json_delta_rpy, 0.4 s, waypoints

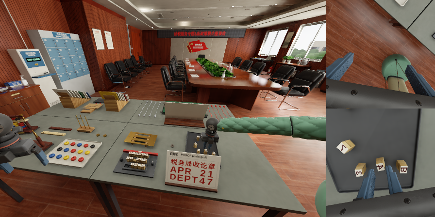R 627 -506 77, 0 0 -100, -38 -92 0, 24. L 593 430 294, 0 0 -100, 0 -100 0, 110. Camera 147 -26 731, 84 -25 -48, -28 -96 0

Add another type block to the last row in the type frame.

{"right": {"position": {"x": 0.3, "y": 0.7, "z": -33.3}, "rotation": {"roll": -0.1, "pitch": -0.4, "yaw": -0.5}}, "left": {"position": {"x": -0.1, "y": 0.2, "z": -0.1}}}
